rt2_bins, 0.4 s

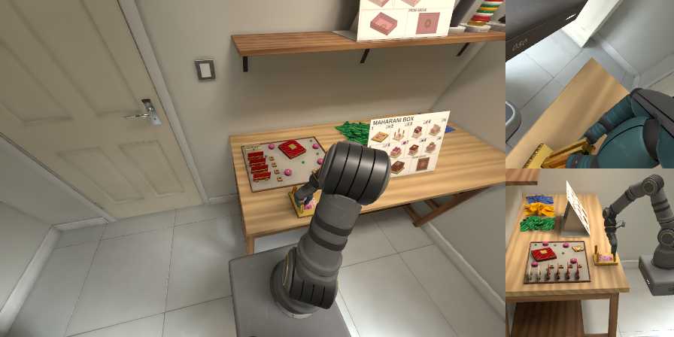R 307 -130 73, -8 -9 -99, 8 99 -10, 3, tips 13 28 104, 13 48 106, 6 38 53. Base. Camera 15 141 680, 65 -15 -75, -23 -97 0

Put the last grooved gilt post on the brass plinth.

0 125 125 125 140 116 128 255 128 128 128 128 128 128 128 128 128 128 128 128
